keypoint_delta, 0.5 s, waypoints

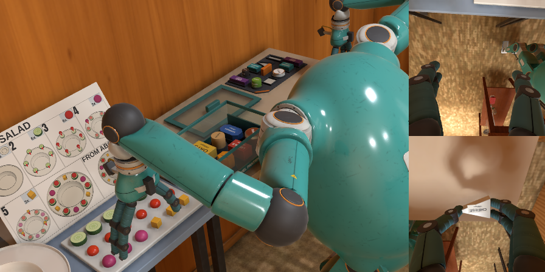R 370 898 1724, 2 100 0, 60 -1 80, 45, tips 0 -33 145, 12 29 147, -12 30 146. L -191 706 777, 1 100 0, 67 0 74, 126, tips 0 75 145, 12 -74 147, -12 -74 147. Base. Camera 960, -6 55 83, 99 12 0

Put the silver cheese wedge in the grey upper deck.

R445480500536499503461500500t500514497i500488497m500489498 L500500500 B500500500
